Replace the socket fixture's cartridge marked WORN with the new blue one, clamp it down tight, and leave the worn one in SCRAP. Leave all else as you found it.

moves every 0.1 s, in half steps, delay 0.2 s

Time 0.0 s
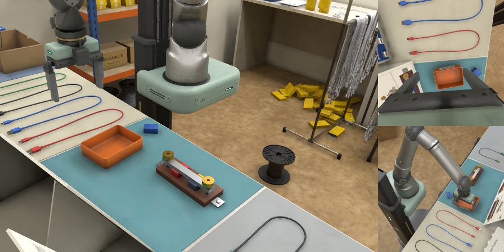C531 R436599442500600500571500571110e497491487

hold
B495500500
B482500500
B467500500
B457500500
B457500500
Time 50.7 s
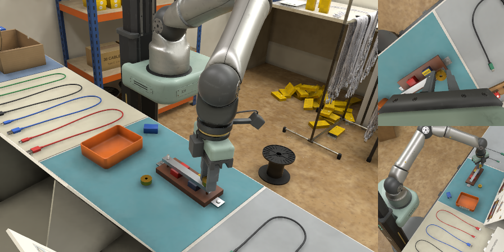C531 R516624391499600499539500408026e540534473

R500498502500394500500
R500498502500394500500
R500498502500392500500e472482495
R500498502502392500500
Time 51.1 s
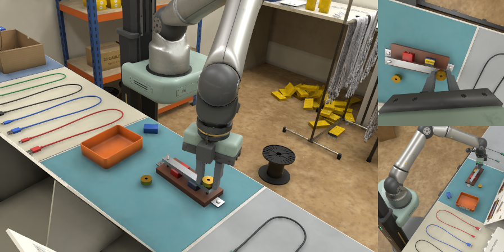C531 R516624391500600499594500466026e534528472

R500498502502392500500
R500498502500394500500
R500498502500394500500e470486495
R500498502500392500500
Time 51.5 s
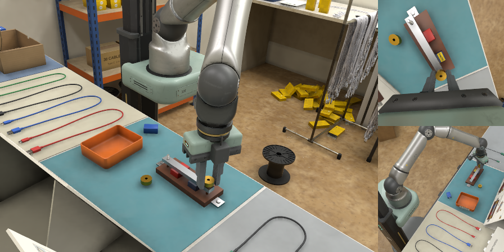C531 R516624391500600500588500547026e527524471

R500498502500392500500
R500498502500392500500
R500498502500392500500e473492493
R498498501500394500500
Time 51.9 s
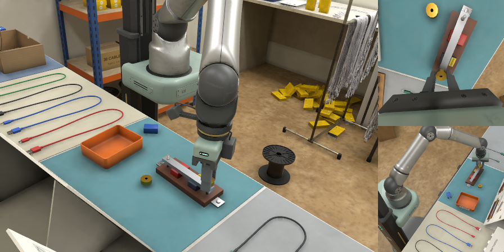C531 R516624391501600500524500597026e519521470

R498498501500394500500
R498498501500394500500
R498498500500408500500
R498498500500426500500
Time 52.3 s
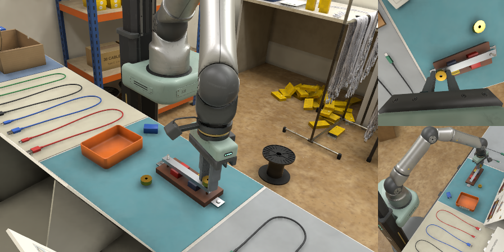C531 R516624391500600500444500583026e513519469

R500498500500458500500
hold
R498498500500498500500
hold
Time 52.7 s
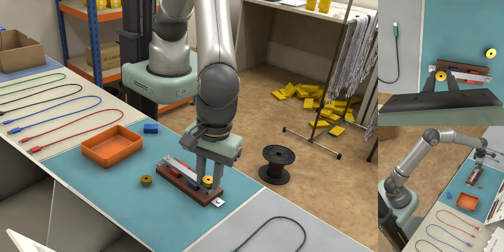C531 R516624391500600500414500550026e507518468

hold
R500498500500520500510
R500498500500542500500
R500498500500570500500e528504505
R500502500500594500500
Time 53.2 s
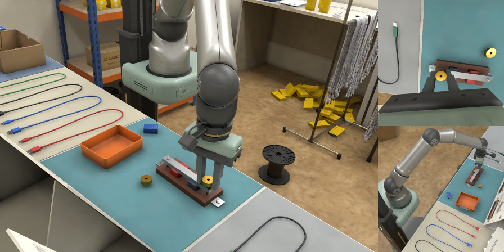C531 R516624391500600500417500555031e508519468

R501502502500604500500
R500500502502608500500
R500500500502608500500
R500502498500606500500e535512507
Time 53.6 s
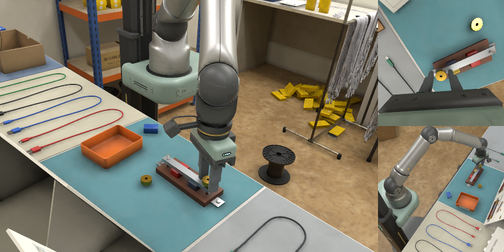C531 R516624391500600500468500595036e514519469

R500500500500606500500
R500500500500608500500
R500500500500608500500
R500500500500606500500e535516507
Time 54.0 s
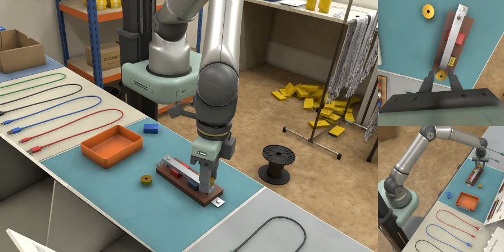C531 R516624391501600500549500587036e521522470

R500502500500606500500
R500500500500608500500
R500500500500608500500
R500500500500606500500e532522504
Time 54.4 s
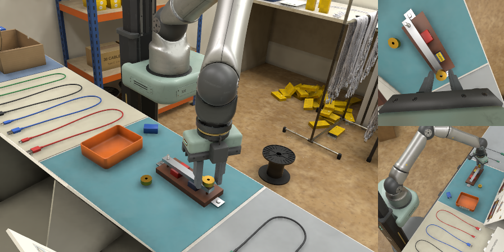C531 R516624391500600499597500522036e529525471

R500500500500606500500
R500500500500608500500
R498502500500608500500
R500502500500606500500e528528503
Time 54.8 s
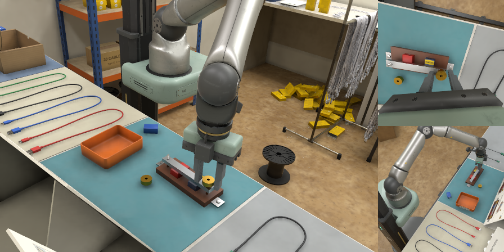C531 R516624391500600499582500443036e535529472

R500500500500606500500
R502500500500608500500
R500500500500608500500e522526503
R500500500500606500500
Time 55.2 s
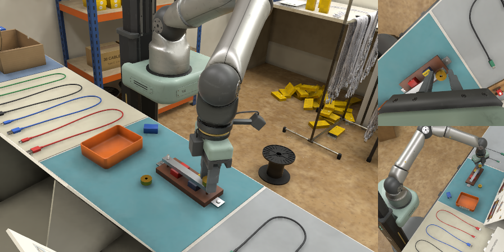C531 R516624391499600500513500401036e541535473

R500500500500608500500
R498500500500608500500e518526502
R500500500500608500500
R502500500500604500500
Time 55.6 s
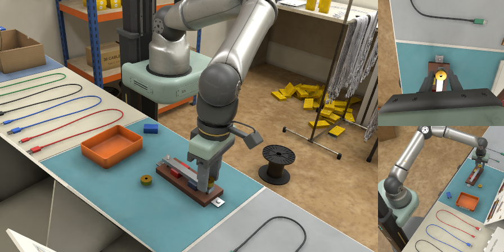C531 R516624391499600500435500424036e545540473

R500500500500592500500e514524501
R500502500500574500500
R500502502500542500500
hold
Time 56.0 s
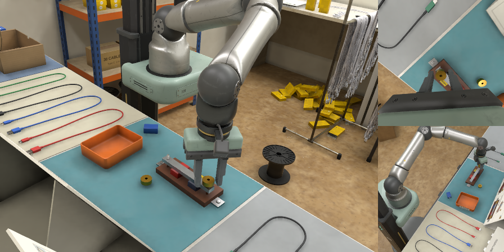C531 R516624391500600501400500492036e548546473

hold
hold
R500500500500482500482
R500500500500460500500
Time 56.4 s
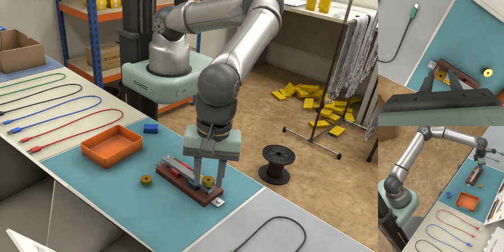C531 R516624391500600501401500511036e549547473

R500500500500430500500
R498500500500404500500e490482500
R500500500500394500500
R500500500500394500500
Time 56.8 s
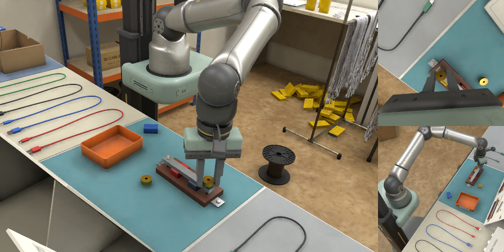C531 R516624391500600501402500480026e548545473

R500500500500394500500e485478501
R500500500500392500500
R500500500500392500500
R500500500500392500500e482476500
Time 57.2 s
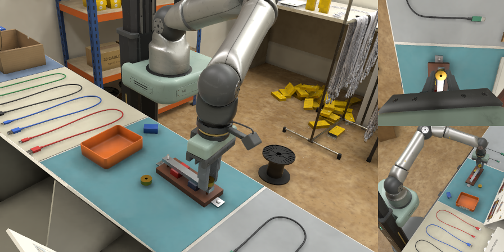C531 R516624391499600500448500415026e545540473

R502500500500392500500
R502500500500392498500
R502500500500392498500
R501500502500392500500e476478496
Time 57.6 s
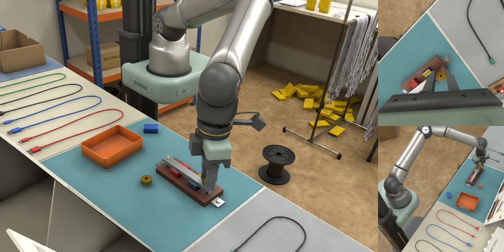C531 R516624391499600500529500404026e540534473

R501500502500394500500
R500500502500394498500
R500500502502392499500e472482495
R500500502502392500500
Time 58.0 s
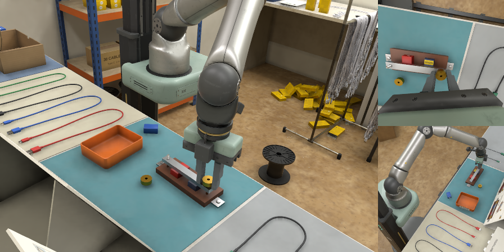C531 R516624391500600499590500457026e534529472

R500500502500394500500
R500500502500394500500
R500500502500392500500
R498500501500392500500e470486495
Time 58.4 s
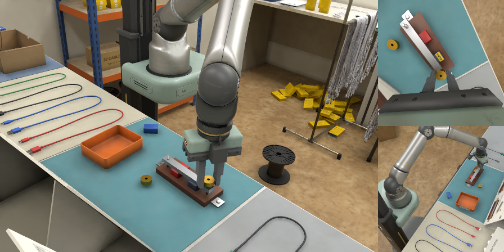C531 R516624391500600499593500538026e527524471

R498500501500392500500
R498500501500394500500
R498500501500394500500
R498500501500394500500
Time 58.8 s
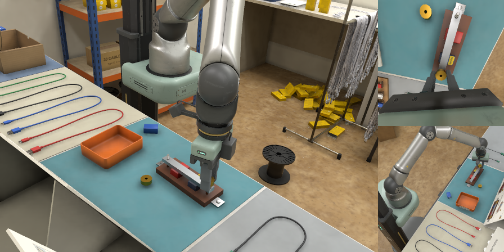C531 R516624391501600500534500594026e520521470

R498500501500392500500e472494495
R498500501500396500500
R498500500500408500500
R498500500500426500500
